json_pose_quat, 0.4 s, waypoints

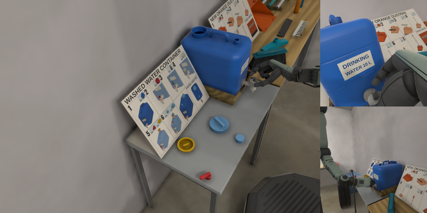R 486 -89 111, 53 63 -56, 83 -54 17, 30, tips 19 22 149, 19 90 150, 8 52 89, -14 48 79. Camera -21 787 935, 59 -38 -71, -62 -77 -10
{"arm": {"position": [0.486, -0.089, 0.111], "rotation": [0.154, -0.759, -0.454, -0.440], "gripper": 0.030, "thumb": [0.019, 0.022, 0.149], "index": [0.019, 0.090, 0.150], "middle": [0.008, 0.052, 0.089], "ring": [-0.014, 0.048, 0.079]}}

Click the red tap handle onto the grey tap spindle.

{"arm": {"position": [0.460, -0.042, 0.161], "rotation": [0.251, -0.711, -0.533, -0.384], "gripper": 0.009, "thumb": [0.020, 0.040, 0.146], "index": [0.022, 0.072, 0.147], "middle": [0.008, 0.052, 0.087], "ring": [-0.014, 0.048, 0.077]}}
